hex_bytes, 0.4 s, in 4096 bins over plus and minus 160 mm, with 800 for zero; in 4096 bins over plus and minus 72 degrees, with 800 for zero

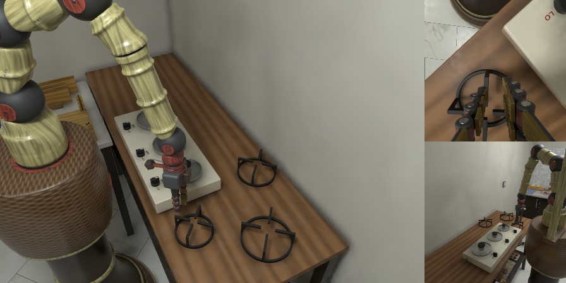R -120 893 718, 0 100 1, 21 -1 98, 22. Base. Camera 1008, -1 66 76, 100 1 0

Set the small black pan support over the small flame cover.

706735992801804880D4C800800800
